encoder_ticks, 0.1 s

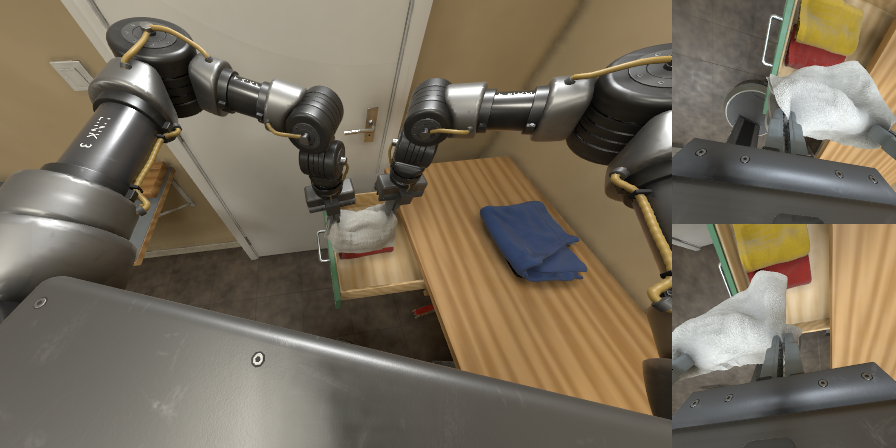R joints 100 7 -109 91 -70 10 152, 522 -54 1037, -1 4 -100, 38 -93 -4, 5. L joints 99 17 -105 114 -70 -1 28, 462 92 1038, 5 -10 -99, 38 -92 11, 5. Torso joints 848. Base. Head 12 56. Camera 119 15 1531, 55 12 -83, 21 -98 0
3186,2130,804,3089,1257,2162,3781,5,3170,2247,849,3340,1252,2040,2365,5,848,0,0,2048,2184,2686

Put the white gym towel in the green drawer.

3173,2137,791,3086,1272,2117,3775,0,3158,2223,836,3309,1253,2006,2351,0,848,0,0,2048,2186,2684
